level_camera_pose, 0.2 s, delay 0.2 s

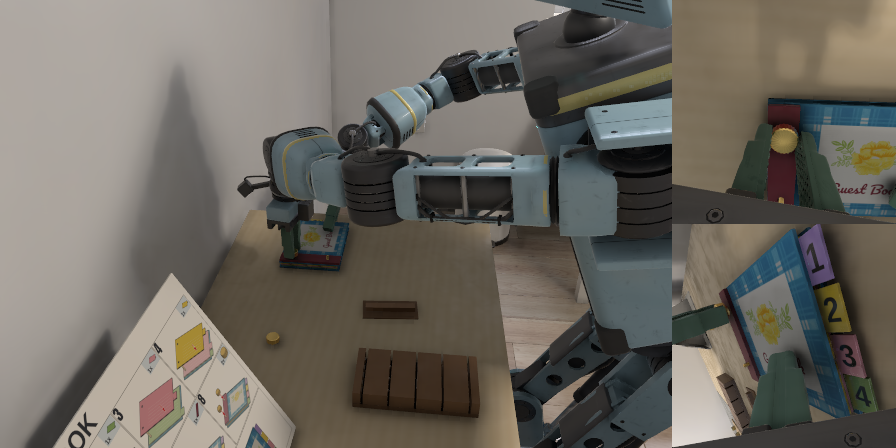R -28 709 1168, -27 57 -78, 17 82 54, 0. L -101 697 1064, 0 100 -1, 33 1 94, 21. Base. Camera 1537, -1 52 86, 100 2 0
R493677542473557422517582554000 L475674516500600499533501594021 B500500500

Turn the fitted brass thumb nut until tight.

R493678542473557423518582554000 L475675516500600500594500535000
